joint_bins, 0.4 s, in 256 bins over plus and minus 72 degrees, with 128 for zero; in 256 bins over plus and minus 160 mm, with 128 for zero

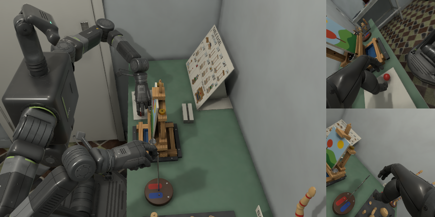R joints 146 104 -113 136 -90 57 -167, 371 -313 311, 38 18 -91, 82 38 42, 46, tips 15 16 124, 24 77 125, 6 77 125, -10 40 66, -21 39 59. L joints 75 66 -90 121 99 -49 -41, 344 176 51, 0 0 -100, -7 100 0, 42, tips 15 -19 124, 24 -75 126, 6 -75 125, -10 -40 66, -21 -39 60. Torso joints 275. Base. Camera 409 -800 1021, 3 71 -71, 100 -5 0

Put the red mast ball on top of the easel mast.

128 128 128 128 128 128 128 121 128 128 128 128 128 128 128 128 128 128 128 128 128 128 128 124 127 126 126 124 132 127 112 128 128 128 128 128 128 128 128 128 128 128 128 128 128 128 128 128 128 128
